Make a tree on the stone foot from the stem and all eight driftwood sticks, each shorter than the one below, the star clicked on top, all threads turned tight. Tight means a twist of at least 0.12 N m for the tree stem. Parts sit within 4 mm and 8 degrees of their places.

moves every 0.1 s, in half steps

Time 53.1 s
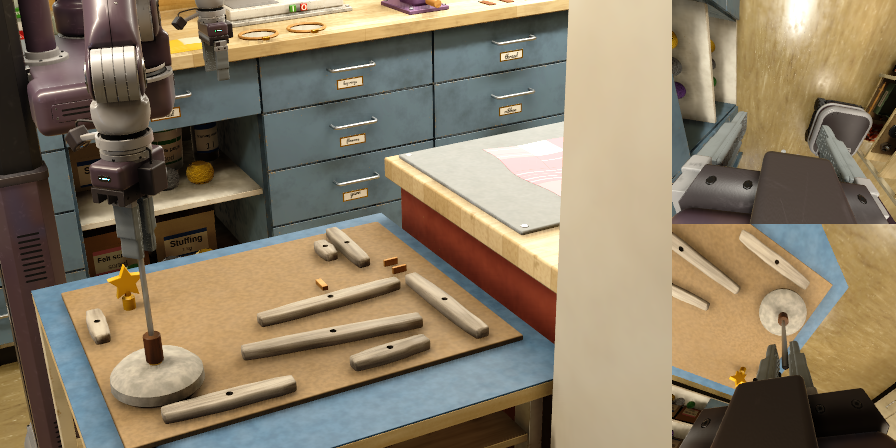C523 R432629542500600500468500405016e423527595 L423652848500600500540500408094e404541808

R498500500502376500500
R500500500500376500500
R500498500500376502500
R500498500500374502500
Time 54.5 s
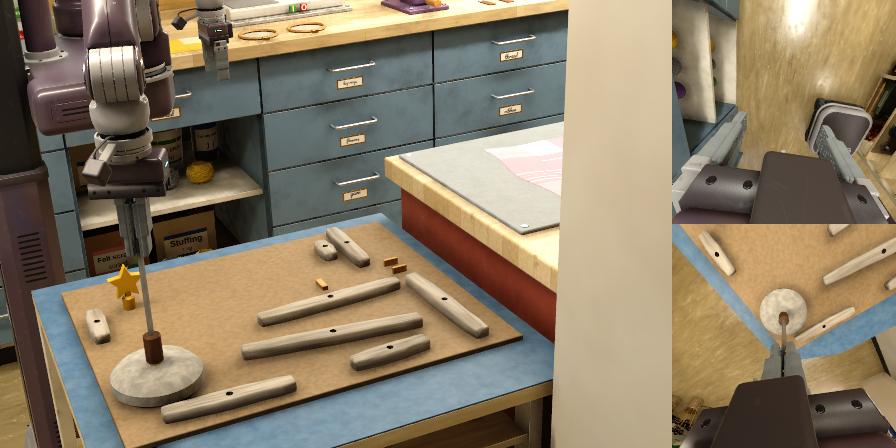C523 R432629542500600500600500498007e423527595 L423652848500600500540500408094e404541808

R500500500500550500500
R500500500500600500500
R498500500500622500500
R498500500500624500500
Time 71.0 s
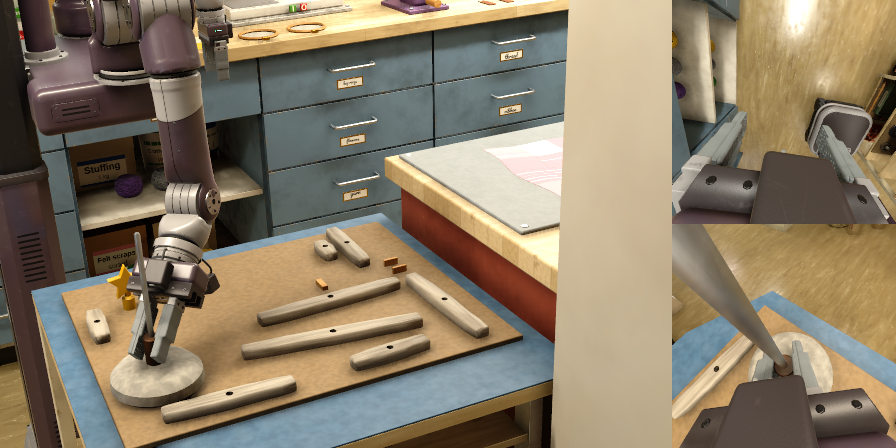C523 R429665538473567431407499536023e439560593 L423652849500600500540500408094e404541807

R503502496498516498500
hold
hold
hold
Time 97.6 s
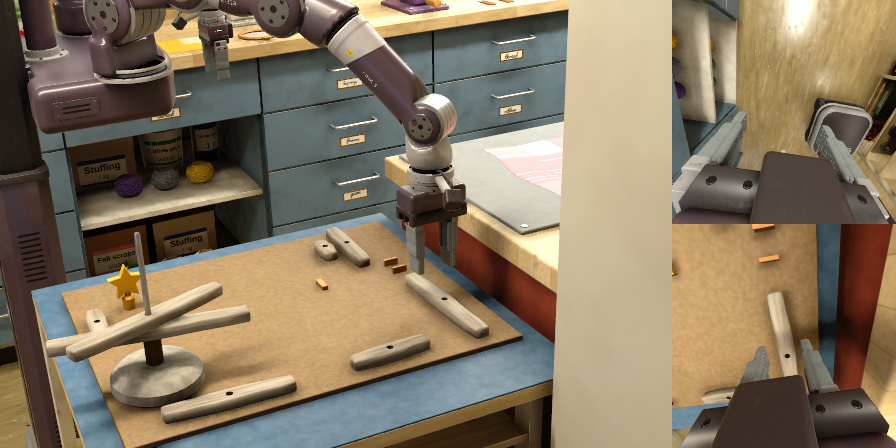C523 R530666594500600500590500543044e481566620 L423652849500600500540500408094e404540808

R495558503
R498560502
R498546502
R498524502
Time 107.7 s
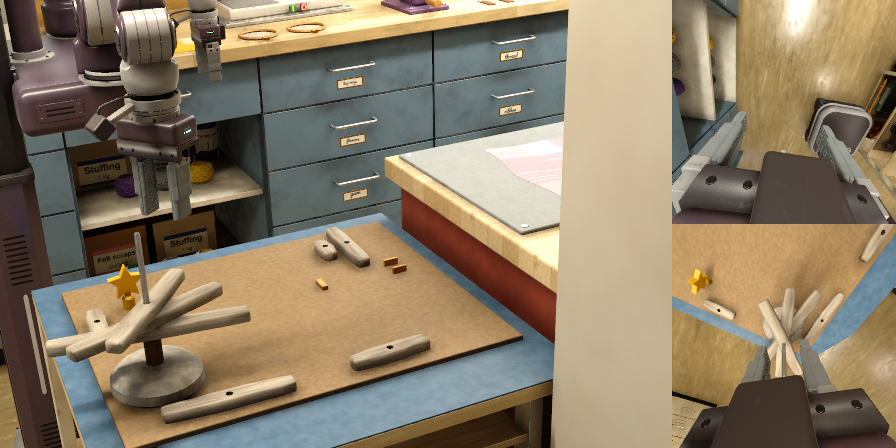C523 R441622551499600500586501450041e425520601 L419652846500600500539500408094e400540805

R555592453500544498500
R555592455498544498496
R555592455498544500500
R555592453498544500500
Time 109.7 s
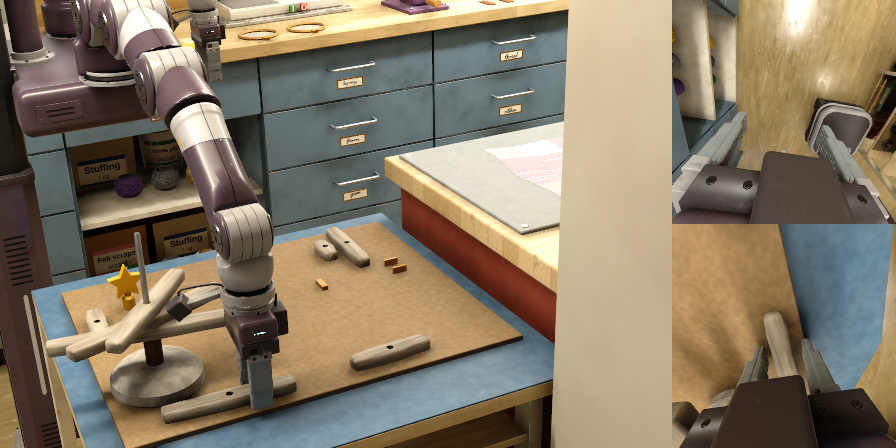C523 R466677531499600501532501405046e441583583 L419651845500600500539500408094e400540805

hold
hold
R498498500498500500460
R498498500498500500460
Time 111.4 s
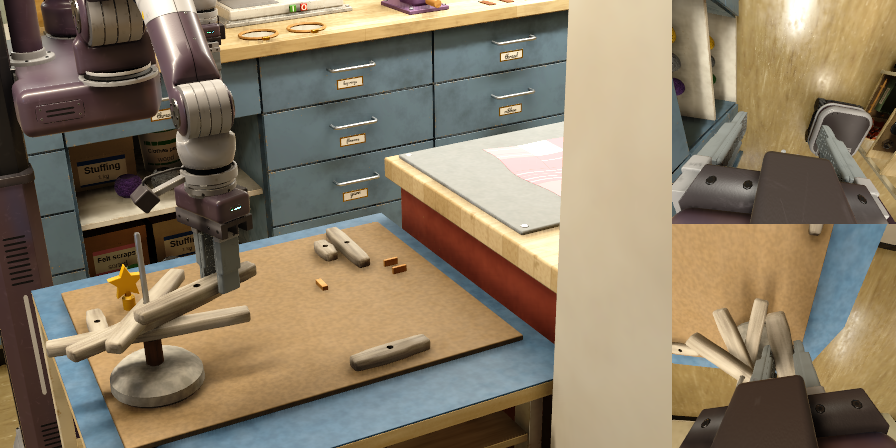C523 R458639537500600499568499427026e435541589 L419651846500600500539500408094e400540805

R460392527502450500500
R449406535502452502500
R439424544502454502500
R437456544502466502500
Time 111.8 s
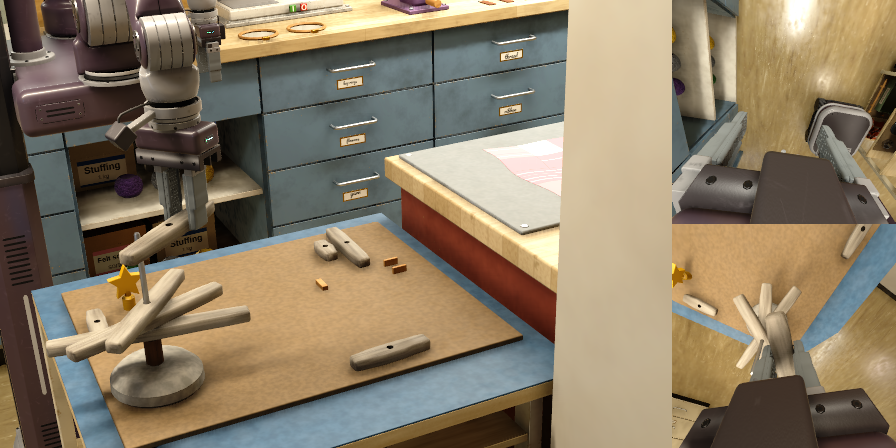C523 R446619545500600499590499457026e428524598 L419652846500600500539500408094e400540805

R446486537502478500500
R467500520502488500500
hold
R498500500
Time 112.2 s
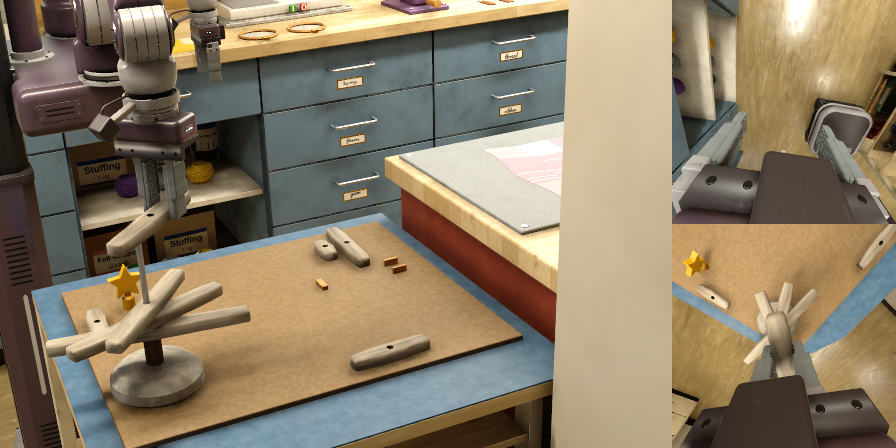C523 R441618549500600500593500464026e424519601 L418652846500600500539500408094e400540805

hold
R496498501
R483498506
R470498510
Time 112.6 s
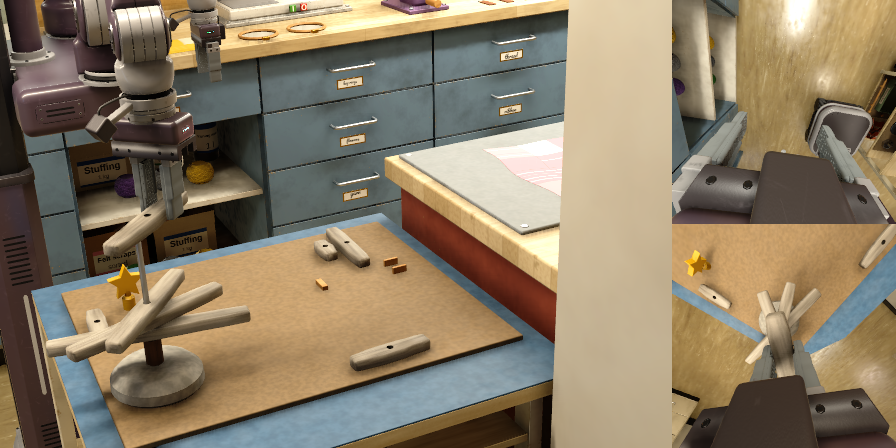C523 R439619549500600500593500464026e423519602 L419652846500600500539500408094e400540805

R470502512
R477506509
R487510504
R496512499
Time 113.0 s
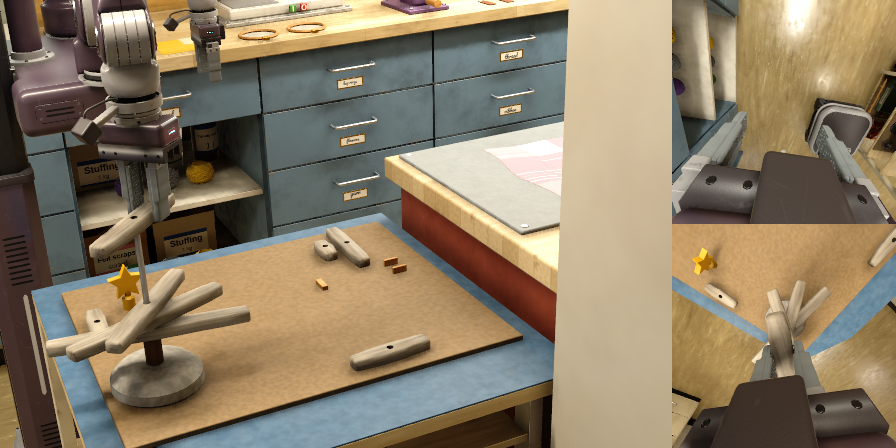C523 R435620551500600500593500464026e421518602 L418652846500600500539500408094e400540805

R500514500
R500518500
R498536502
R498556500
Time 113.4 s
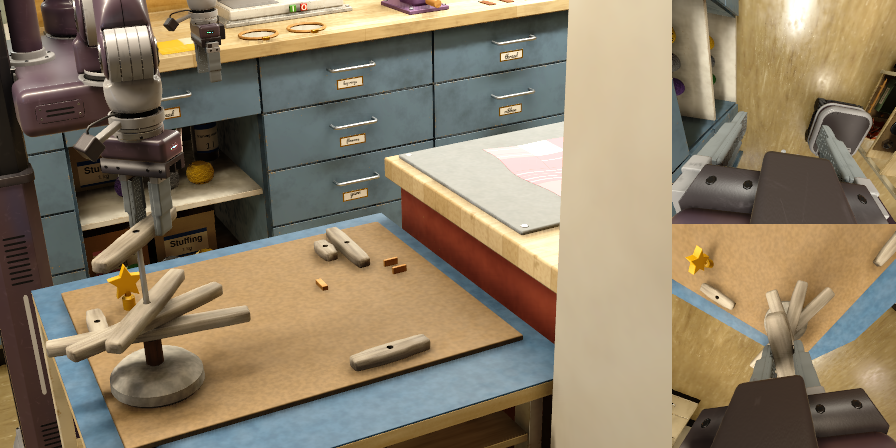C523 R435626551500600500593500464026e421521600 L418652846500600500539500408094e400540805

R500580500
R500592500
R500584500
R500560500
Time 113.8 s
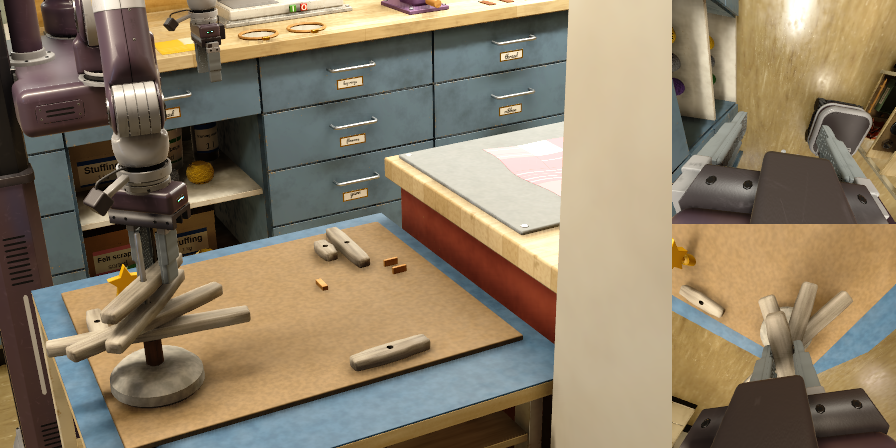C523 R435642551500600500593500464026e423531594 L419651846500600500539500408094e400540805

R500532500
hold
hold
hold
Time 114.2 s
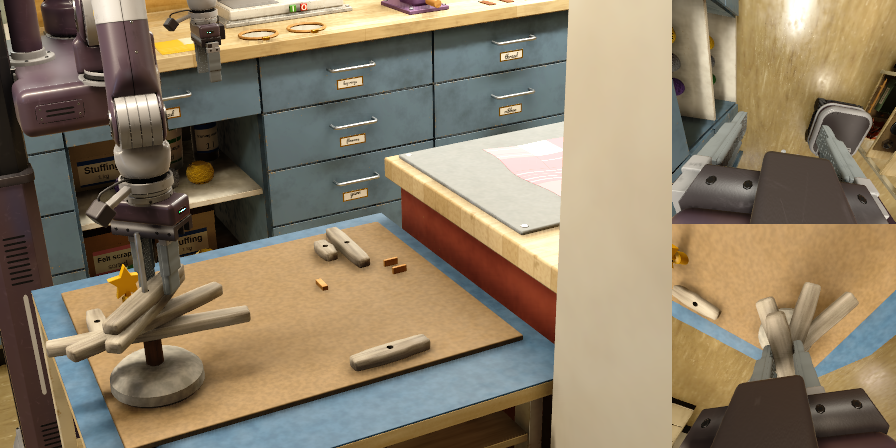C523 R435646551500600499593500464026e424534592 L418652846500600500539500408094e400540805

R498498500500500500518
hold
hold
hold
R500494502
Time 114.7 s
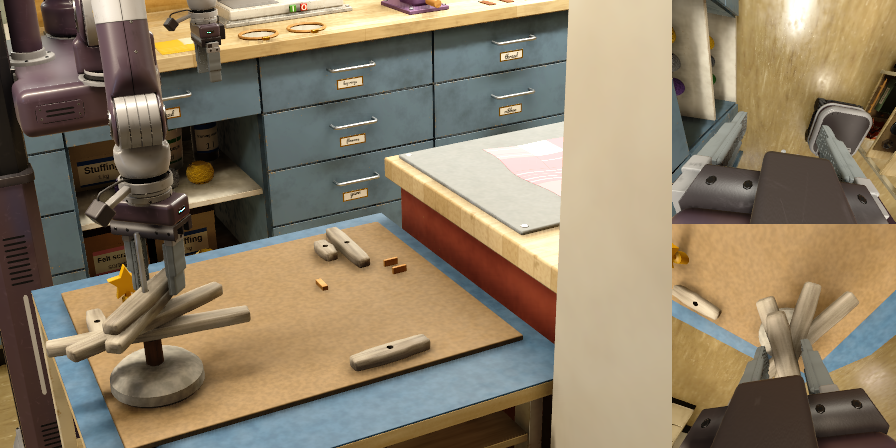C523 R435646551500600499593500464044e424534592 L419652846500600500539500408094e400540805

R503472508
R507450519500502500500
R525456550500512500500e514450532 Le500500498
R543480581502524500500
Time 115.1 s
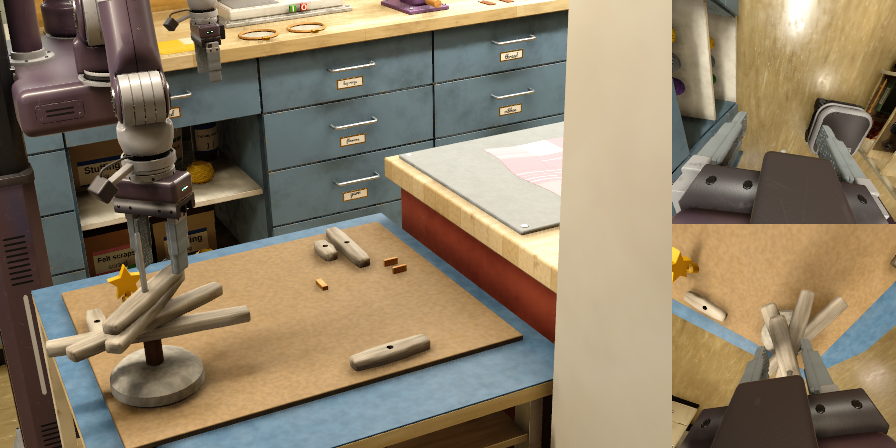C523 R437639556500600499592500461044e425527597 L418651846500600500539500408094e400540805

R552502586502538500500
R556516577502552498500
R556522564500558498500
R554522560500560498500
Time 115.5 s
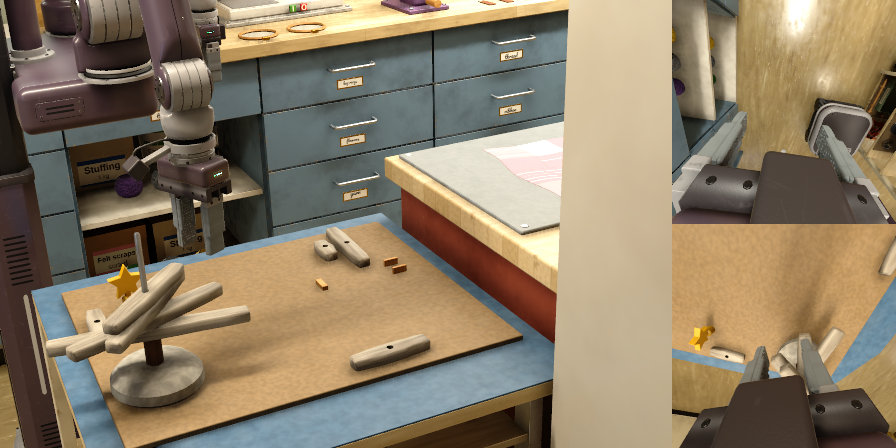C523 R447640570500600500578500437044e432524604 L419652846500600500539500408094e400540805

R554524562500560498500
R556522562502560498500
R556524562502560498500
R556524562500560498500
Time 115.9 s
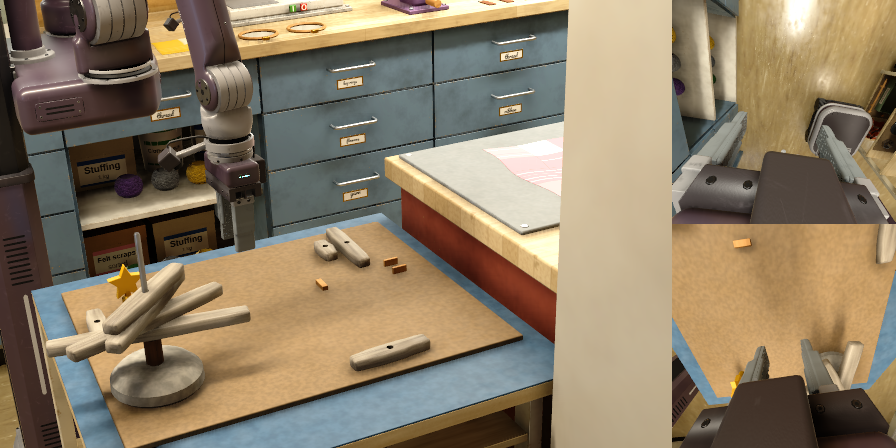C523 R460646584499600500540500408044e441526609 L419652846500600500539500408094e400540805

R556524564500560498500
R557524565502560498500
R558524563502560498500
R558524563500560498500
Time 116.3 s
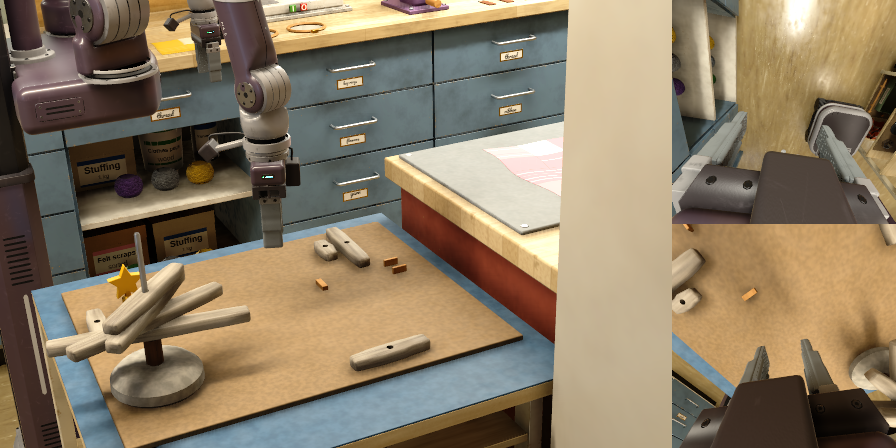C523 R470650596499600500503500400044e451530615 L419652846500600500539500408094e400540805

R558522563501560496500
R556524564503560496500
R556524562502560498500
R554524562502560498500
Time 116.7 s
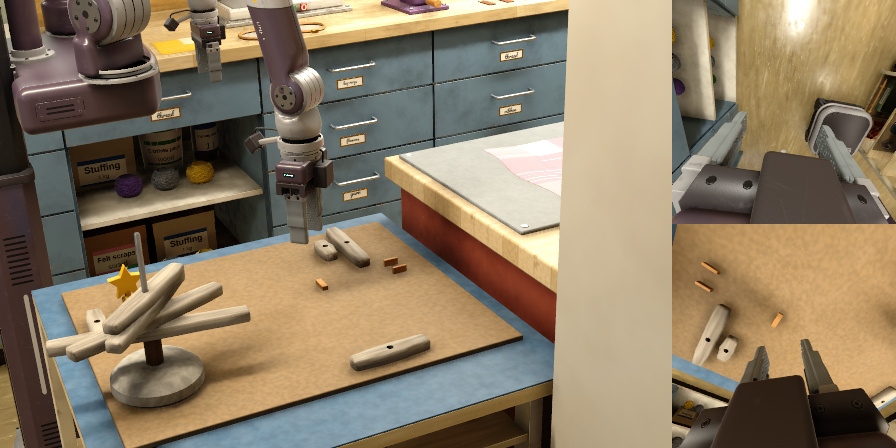C523 R482655609499600500461500408044e460534623 L419652846500600500539500408094e400540805

R556522560500560498500
R554522560500560498500
R554520560502560498500
R552520558502558498500
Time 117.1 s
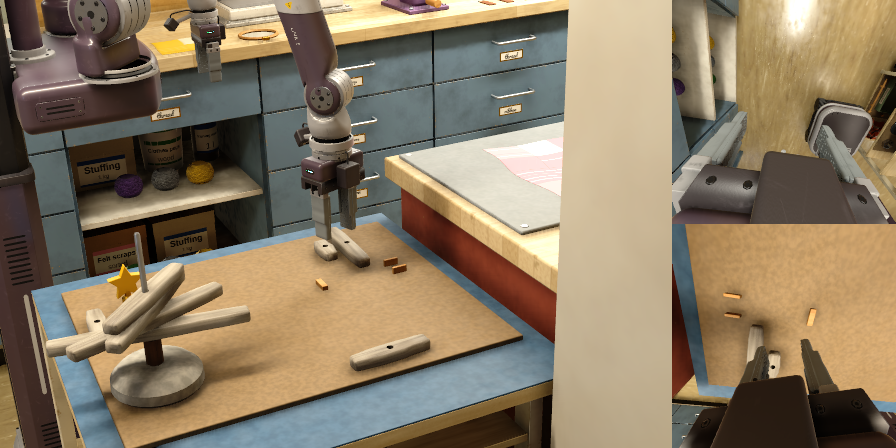C523 R494660621499600499426499432044e468539632 L419652846500600500539500408094e400540805

R545518551500552498500
R537516542500542498500
R521510523502526498500
hold
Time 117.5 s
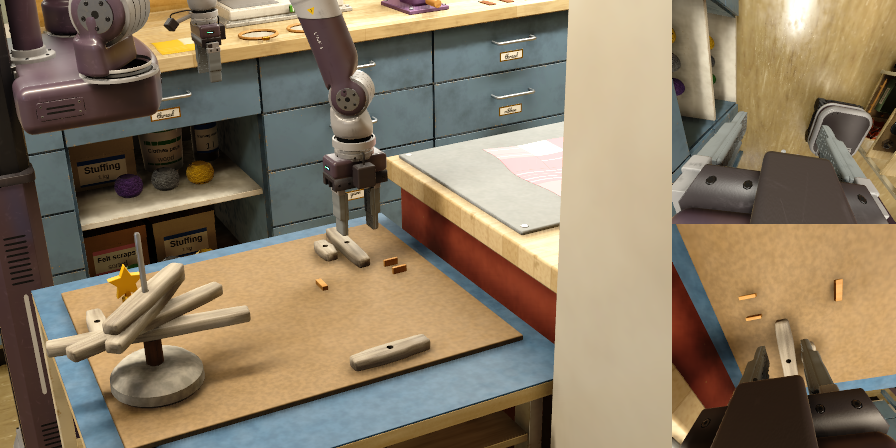C523 R503664631499600500408499462044e473544638 L419652846500600500539500408094e400540805

R500498500
hold
R498504500500500498496
R496526499500502500500
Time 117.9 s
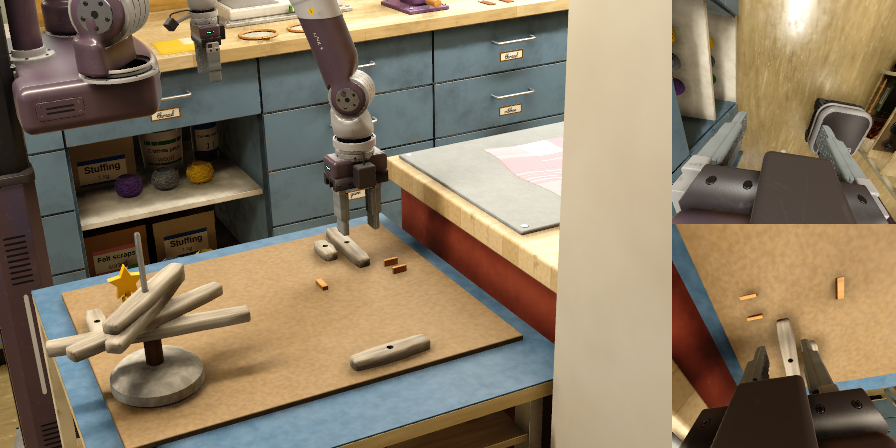C523 R503664631500600500407500463041e473544638 L419652846500600500539500408094e400540805

R492550499500504500500
R494560499
R496556499
R498536500
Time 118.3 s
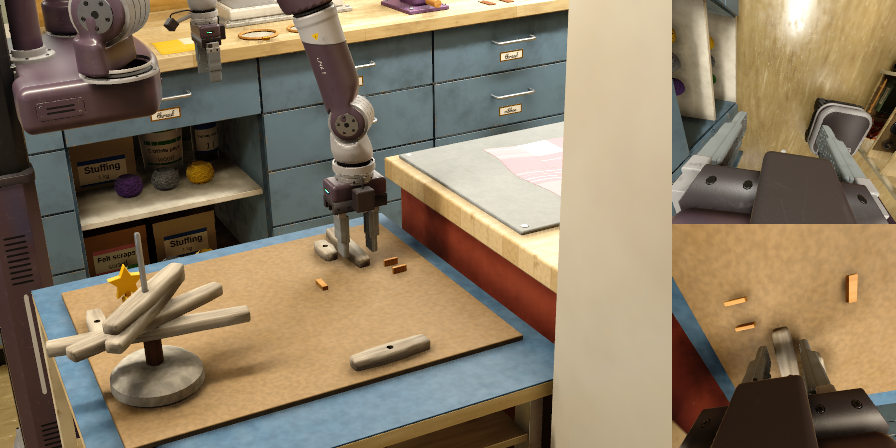C523 R502675631499600500407500464040e475554637 L419652846500600500539500408094e400540805

R498516500
hold
hold
R498498498500500500460
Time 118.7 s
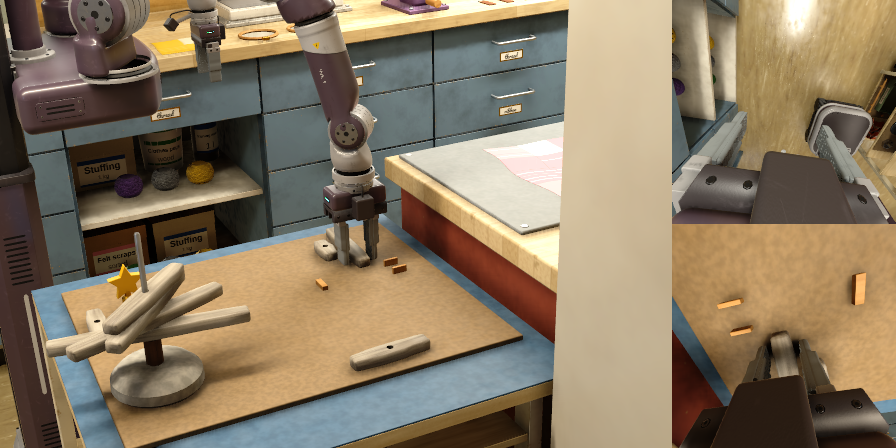C523 R502677631500600500407500464040e476556637 L419652846500600500539500408094e400540805

hold
hold
hold
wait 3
R498470498
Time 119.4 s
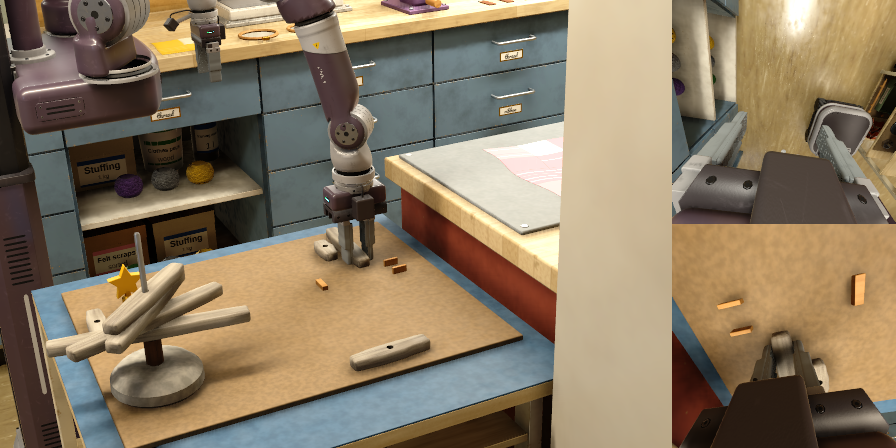C523 R502677631500600500407500464026e476556637 L419652846500600500539500408094e400540805

R495442493500502500500
R475428474500510500500
R454430451500518500500
R439440433500526500500
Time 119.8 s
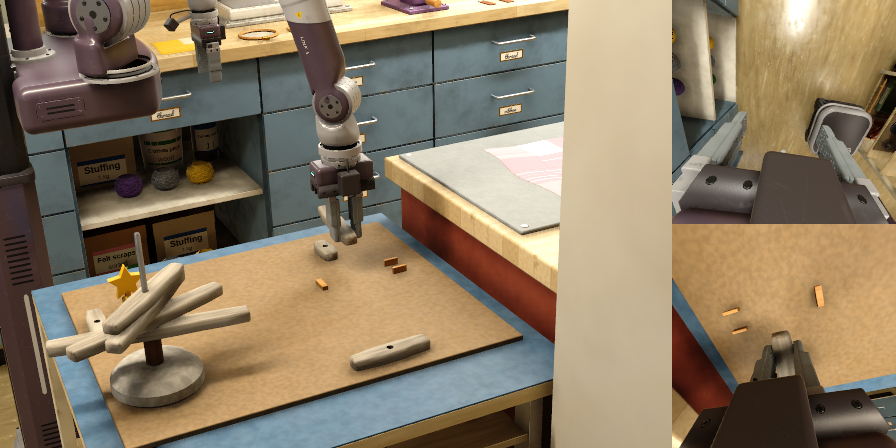C523 R497665626501600500405501470026e470543634 L419652846500600500539500408094e400540805

R430452421500530502500
R429460419500532502500
R429460417500532502500
R427458419500534502500
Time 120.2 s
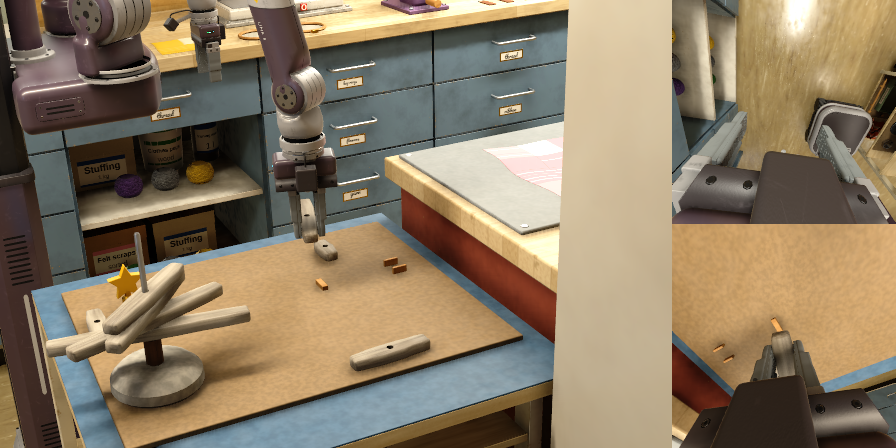C523 R483655611501600501400501492026e460534623 L419652846500600500539500408094e400540805

R427458419500534502500
R427460419500536502500
R427460417500536502500
R427458417498536502500e435478471
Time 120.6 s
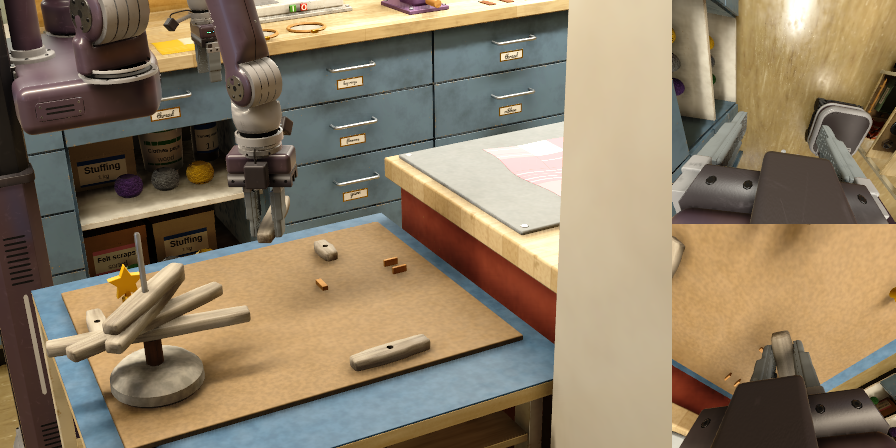C523 R467646592501600501402500520026e447526614 L419652846500600500539500408094e400540805

R427458417498534502500e433478476
R425458419500534502500e441482475
R425456419500534502500e445480472
R427458419500532502500e447484472
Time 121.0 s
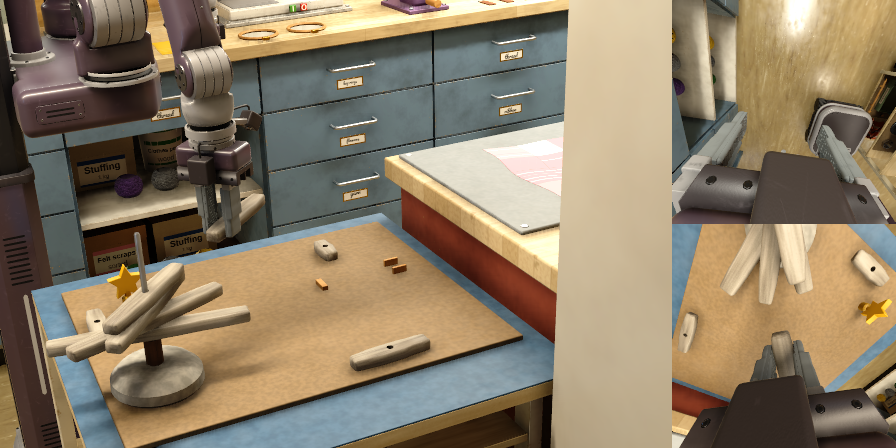C523 R452637576501600501410500543026e434522609 L419652846500600500539500408094e400541805

R427460417498532502500e451486473 Le500500498
R427460417498530502500e453492477
R427458419500528502500e455496477
R427458419500526502500e457500476
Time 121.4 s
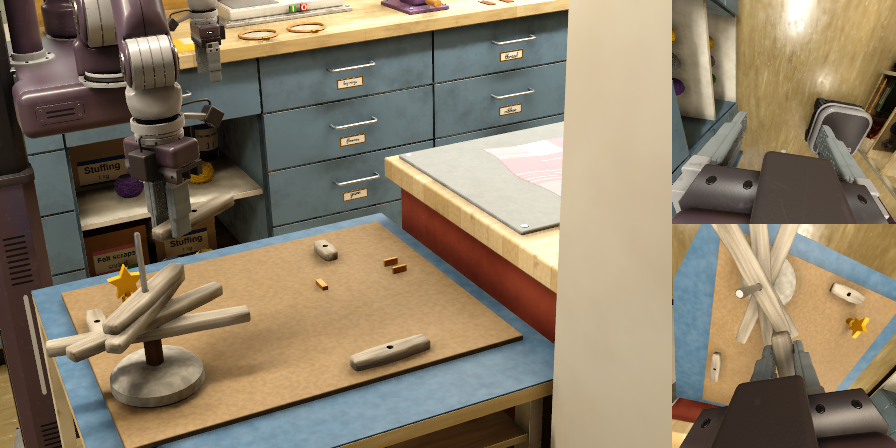C523 R437629560501600501421500561026e424520604 L419652846500600500539500408094e400541804

R427458419500526502500e459502474
R427460419498524502500e461508472
R430462423498522502500e463510473
R443468435500518502500e471512476
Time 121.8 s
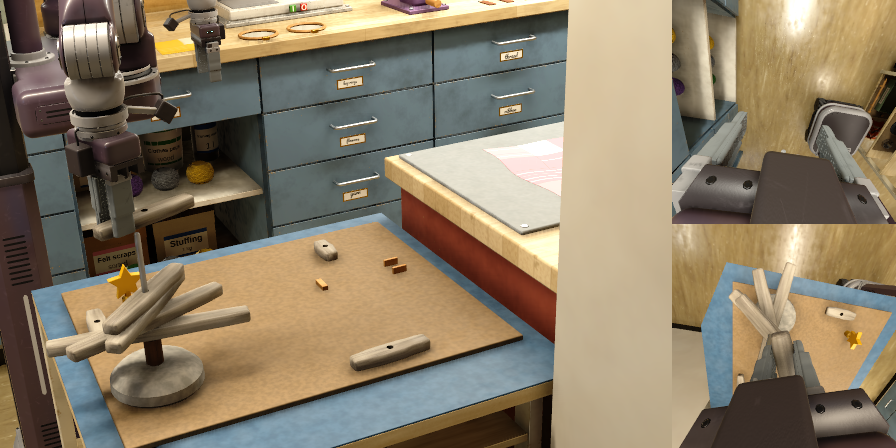C523 R423621544500600500432500573026e416521599 L418651846500600500539500408094e400541804

R456476451500512500500e478510481
R476486472500506500500e488506488
Re496502497
hold
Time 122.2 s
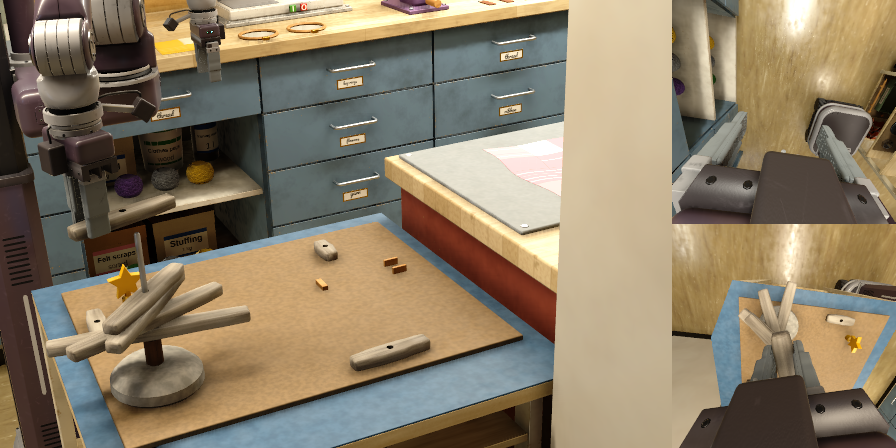C523 R419619539500600501435500576026e413523596 L418652846500600500539500408094e400541805

hold
R512498490
R521500477
R523502477
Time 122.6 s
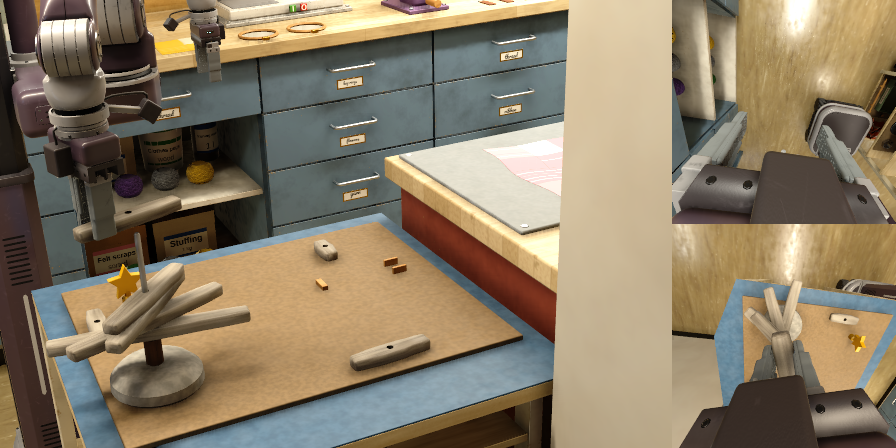C523 R422619536500600501434500576026e414524594 L418652846500600500539500408094e400541804

R516504484
R509506491498500500500
R503510496
R500514500
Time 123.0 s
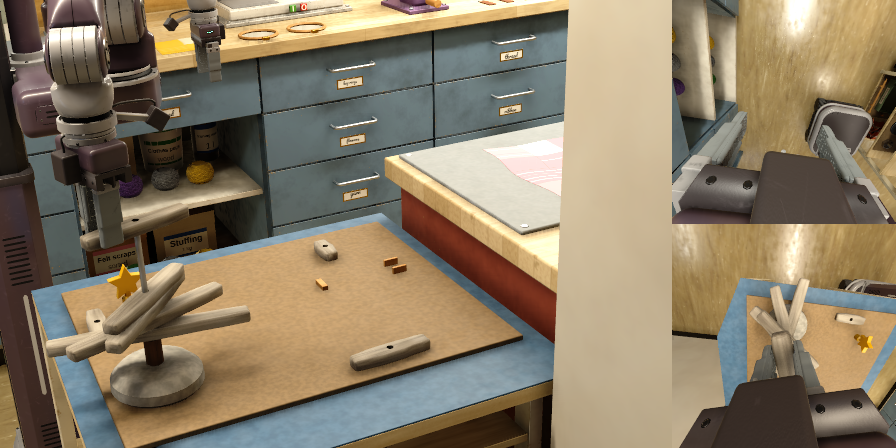C523 R424621535500600500434500576026e415527593 L418652846500600500539500408094e400541804

R498518502
R500532500
R500548500
R500564500
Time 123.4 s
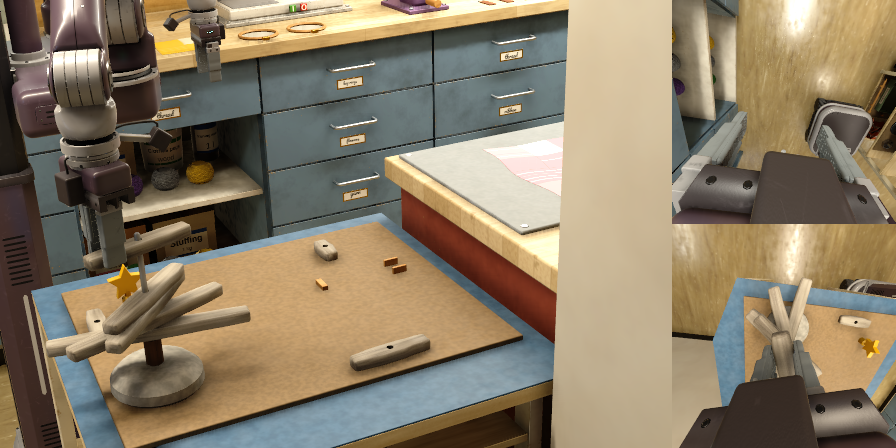C523 R424629535500600500435500576026e416530590 L418652846500600500539500408094e400541804

R500574500
R500566500
R500550502
R500526502
